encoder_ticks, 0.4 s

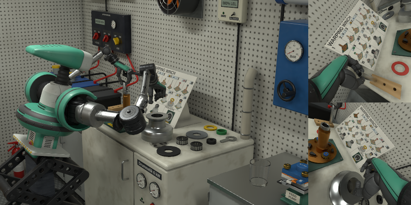R joints 106 73 -59 119 93 -81 17, 500 -227 983, 0 -1 -100, 86 50 0, 17, tips 17 24 106, 17 70 107, 6 43 74, -10 40 66, -22 39 59. L joints 91 51 -40 88 83 -89 -10, 617 254 971, 0 0 -100, -76 65 0, 11, tips 15 -33 124, 24 -59 125, 6 -58 125, -10 -42 56, -22 -42 51. Torso joints 118. Base. Camera -666 -1875 1595, 55 78 -29, 82 -58 0
3255,2883,1377,3406,3110,1130,2243,17,17,24,106,17,70,107,6,43,74,-10,40,66,-22,39,59,3080,2623,1595,3049,2990,1033,1929,11,15,-33,124,24,-59,125,6,-58,125,-10,-42,56,-22,-42,51,118,0,0,2048

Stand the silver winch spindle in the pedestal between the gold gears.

3255,2886,1377,3407,3111,1131,2243,17,17,24,106,17,70,107,6,43,74,-10,40,66,-21,39,60,3119,2602,1596,3028,2989,1000,1936,0,18,-57,114,22,-47,120,6,-47,119,-10,-43,56,-22,-42,50,118,0,0,2048
